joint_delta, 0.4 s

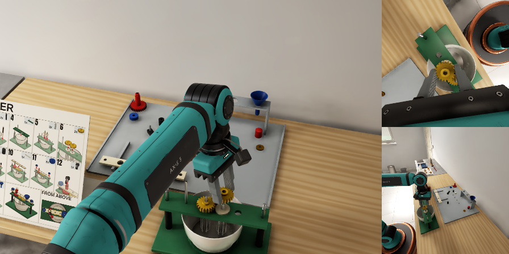R joints 8 -14 106 -12 89 -80, 495 -105 1031, -6 -20 -98, -95 30 -1, 38. Base. Camera -219 -282 1801, 74 26 -62, 33 -94 0

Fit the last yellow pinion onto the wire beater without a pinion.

R500500507500494501496 B500500500
